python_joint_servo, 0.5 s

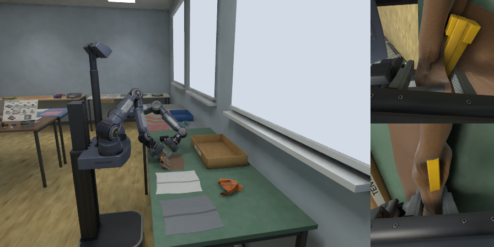R joints -58 74 -48 134 -18 -45 -34, 424 -84 35, 61 16 -78, -79 -1 -62, 26. L joints -3 80 23 62 -7 84 -52, 417 -49 46, -72 -30 -63, 65 1 -76, 62. Torso joints 594. Base. Camera 312 -1622 688, 17 95 -25, 99 -17 0
right.servo_j([-1.021, 1.284, -0.846, 2.339, -0.323, -0.782, -0.602])
right.gripper.move(0.026)
left.servo_j([-0.053, 1.392, 0.401, 1.084, -0.120, 1.467, -0.915])
left.gripper.move(0.062)
torso.move(0.594)
base.move(0.000, 0.000, 0.000)

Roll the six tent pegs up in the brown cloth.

right.servo_j([-1.021, 1.283, -0.846, 2.339, -0.324, -0.783, -0.601])
right.gripper.move(0.022)
left.servo_j([-0.055, 1.391, 0.407, 1.038, -0.114, 1.511, -0.921])
left.gripper.move(0.065)
